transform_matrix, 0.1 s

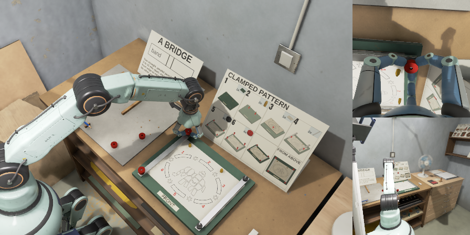R 565 -240 43, 0 1 -100, 91 -42 0, 22, tips 0 -19 132, 17 8 132, -15 9 132. Base. Camera -45 -781 1147, 44 45 -78, 72 -70 1
matrix: 0.417 0.909 -0.002 0.565 0.909 -0.417 0.006 -0.240 0.005 -0.004 -1.000 0.043; gripper: 0.022; thumb: 0.000 -0.019 0.132; index: 0.017 0.008 0.132; middle: -0.015 0.009 0.132
base: 0.000 0.000 0.000

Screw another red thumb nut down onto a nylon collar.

matrix: 0.811 0.586 0.002 0.565 0.586 -0.811 0.006 -0.240 0.005 -0.004 -1.000 0.044; gripper: 0.007; thumb: 0.000 -0.014 0.129; index: 0.007 0.005 0.126; middle: -0.008 0.004 0.126
